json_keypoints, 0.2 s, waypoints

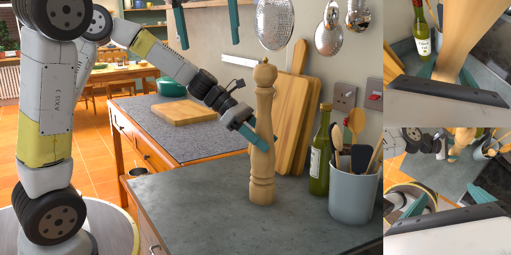R 481 -120 483, 14 1 -99, 72 -68 9, 110. L 676 -92 185, 47 -66 -59, -82 -58 0, 61. Camera 107 -852 553, 38 87 -32, 91 -41 -4
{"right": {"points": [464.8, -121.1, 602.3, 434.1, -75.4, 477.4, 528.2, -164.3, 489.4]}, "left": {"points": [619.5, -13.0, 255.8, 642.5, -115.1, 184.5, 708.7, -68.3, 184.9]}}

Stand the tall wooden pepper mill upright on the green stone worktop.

{"right": {"points": [465.1, -121.0, 602.1, 434.5, -75.3, 477.3, 528.6, -164.2, 489.3]}, "left": {"points": [620.1, -12.9, 267.0, 647.1, -112.2, 195.8, 705.1, -71.1, 195.9]}}
